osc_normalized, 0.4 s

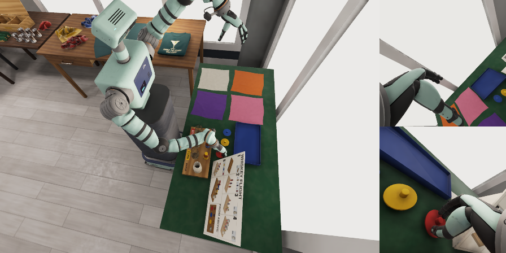R 559 -176 24, 0 -1 -100, 94 -35 0, 28, tips 13 19 104, 17 59 105, 3 60 105. L 508 92 660, 0 0 -100, -100 0 0, 81, tips 13 10 103, 18 -89 104, 3 -90 105. Base. Camera 515 -602 1129, -16 46 -87, 97 22 -6

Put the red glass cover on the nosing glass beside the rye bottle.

[0.000, 0.000, 0.000, 0.000, 0.000, 0.000, 0.63, 0.001, 0.020, 0.000, 0.000, -0.029, 0.000, 0.000, -0.037, 0.000, 0.000, 0.000, 0.000, 0.000, 0.000, 0.000, -1.00, 0.000, 0.000, 0.000, 0.000, 0.000, 0.000, 0.000, 0.000, 0.000, 0.000, 0.000, 0.000]
